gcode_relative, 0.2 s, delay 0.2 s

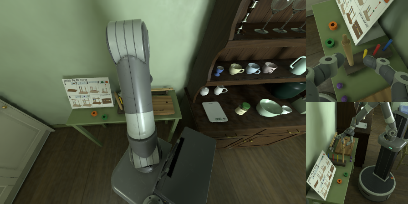R 476 -326 1061, 72 12 -68, 14 -99 -4, 33, tips 0 -35 175, 30 120 161, 0 22 176, -30 122 159. Base. Head -62 52. Camera -25 90 1693, 29 -54 -79, -88 -47 0

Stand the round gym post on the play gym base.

G91 G1 X8.1 Y9.9 Z-8.6 A-0.7 B1.5 C-1.2 S40.7
M100 (thumb) 0.0 -3.3 1.3
M100 (index) 0.0 1.6 -1.5
M100 (middle) 0.0 7.0 1.9
M100 (ring) 0.0 2.1 -2.0
